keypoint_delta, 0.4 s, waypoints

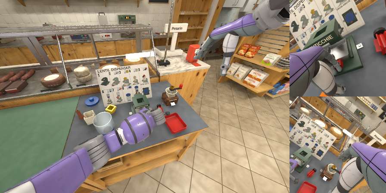R 220 132 323, -4 100 8, -32 -9 94, 96, tips 15 -12 123, 21 106 124, 4 106 125, -13 107 122. L 6 566 400, -5 100 8, 53 10 -84, 33, tips 15 -22 125, 24 -70 125, 6 -70 125, -10 -40 66. Base. Head 0 41. Camera 596, 0 66 75, 100 0 0

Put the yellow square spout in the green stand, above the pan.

R500500501t500500500i500500500r500500500 L482442484519502457489500534t500519500i500479500m500478500r500500500 B500500500
